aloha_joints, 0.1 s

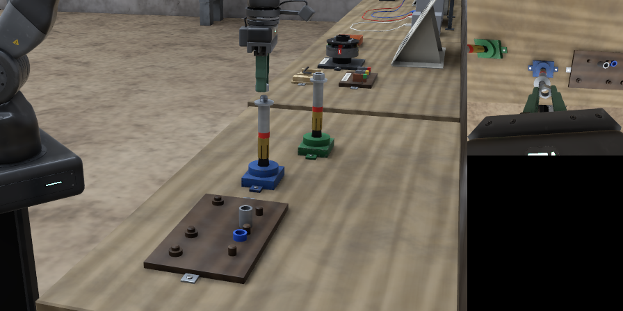R joints -60 38 73 0 69 -165, 385 437 214, 0 -1 -100, 72 -70 1, 23. Torso joints 501. Camera 1432 -344 538, -78 53 -34, 56 83 -1
[-1.052, 0.655, 1.281, -0.006, 1.212, -2.885, 0.21, 0.501]

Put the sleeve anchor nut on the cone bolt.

[-1.060, 0.662, 1.279, -0.001, 1.198, -2.895, 0.00, 0.501]
